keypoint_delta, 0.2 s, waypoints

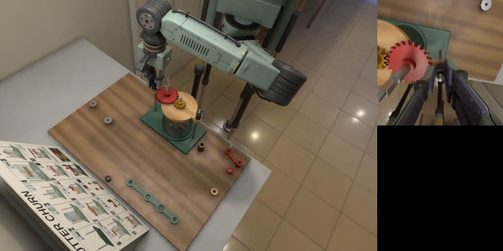R -42 618 563, 1 100 0, -88 0 47, 15. Base. Camera 807, 9 84 54, 99 -11 0

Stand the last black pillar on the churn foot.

R500500500511501494489501506
